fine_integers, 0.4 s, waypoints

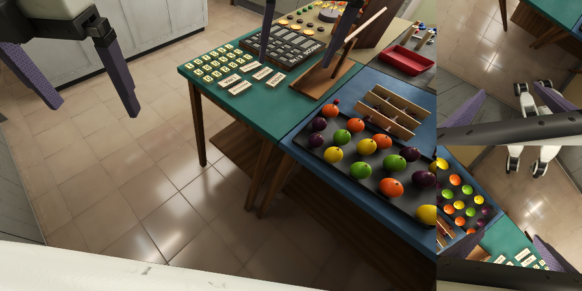R 582 -100 260, 0 0 -100, 0 100 0, 128. L 364 249 279, 0 0 -100, 0 -100 0, 128. Base. Head 8 54. Camera 142 11 508, 58 8 -81, 13 -99 0
58153,-10030,25961,2,31381,1,12800,36377,24874,27943,31401,24,24,12800,0,0,0,1334,9408

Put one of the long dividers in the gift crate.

58129,-10150,25889,-4,31409,14,12800,36446,24775,27870,31408,29,4,12800,11602,-931,-1731,1332,9412
